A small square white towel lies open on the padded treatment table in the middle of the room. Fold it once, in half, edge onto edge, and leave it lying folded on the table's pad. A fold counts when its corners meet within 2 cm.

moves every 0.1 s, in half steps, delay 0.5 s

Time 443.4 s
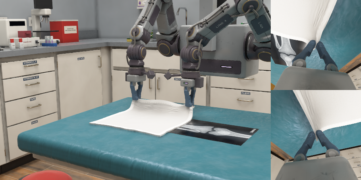C511 R498572594498600496443495418002e526467622 L547572562497600495557506582002e592479548

R418506388 L424506391498500500500
R420536390 L425534393
R425562397 L430558400
R433582407 L437578408
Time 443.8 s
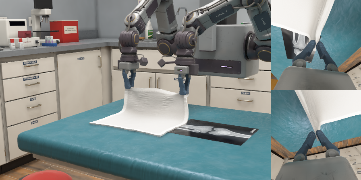C511 R489558581498600496443495418002e524468622 L538559550497600496557505582002e593477551

R444590422 L448586424
R455590438 L459584439
R468578455 L470574457
R477562471 L477558471
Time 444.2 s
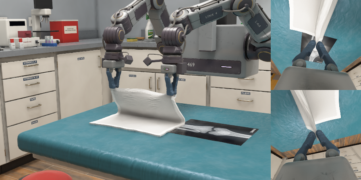C511 R476559562498600497443496418002e512482610 L525560531498600497557504582002e580487552

R485542481 L485540483
L493522493500500500500
hold
L500506498
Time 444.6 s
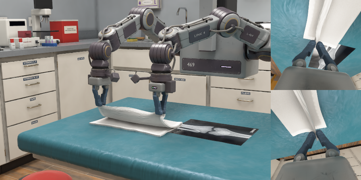C511 R466575548498600496443496418002e503502602 L516575518498600497558504582002e571506551

hold
L500502500
hold
hold
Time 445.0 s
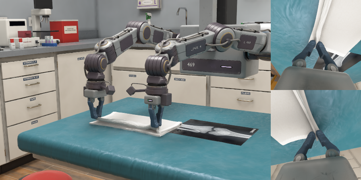C511 R464580546497600496443495418002e502509601 L514579516497600496558505582001e569512552

hold
hold
hold
hold
hold
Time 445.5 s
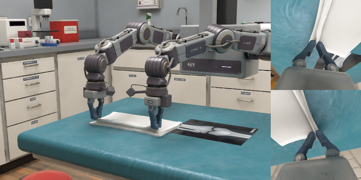C511 R464580546497600496443495418002e502509601 L514580515497600496558505582001e569513552

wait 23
R500500500500500500516 L500500500500500500516
hold
hold
hold
hold
hold
R500496500 L500496500
R502480502 L502480502
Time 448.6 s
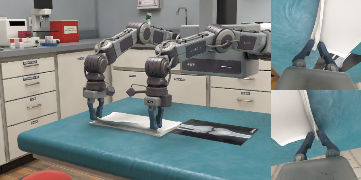C511 R464580546497600496443495418017e502509601 L514580515497600496558505582015e569513552

R505458507500500500513 L505458507500500500513
R513428519500500502500 L515428519
R524406535500500502537 L526406534498500502537
R538400555498500502500 L540400555e552382504
R549408571498500502540 L549408571497502504540
